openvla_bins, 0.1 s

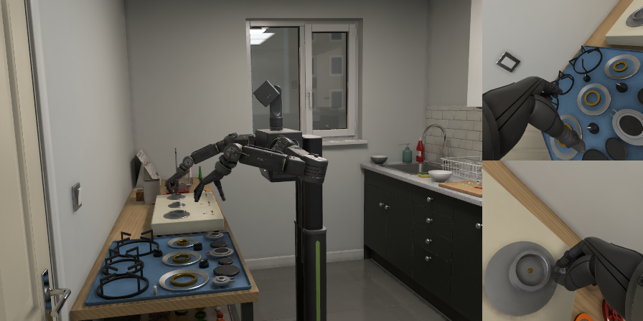R -405 188 2446, 3 99 14, -99 5 -15, 0, tips 13 32 103, 20 41 105, 4 48 104, -8 36 47, -19 35 43. L -116 144 1549, 3 99 14, 100 -2 -9, 81, tips 13 10 103, 18 -89 104, 3 -90 105, -11 -90 102, -24 -88 86. Base. Camera 609, -3 -99 -14

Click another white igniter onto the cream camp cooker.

128 129 128 128 128 128 0 128 128 128 128 128 128 128 128 128 128 128 128 128 128 128 128 128 128 128 128 128 255 128 128 128 128 128 128 128 128 128 128 128 128 128 128 128 128 128 128
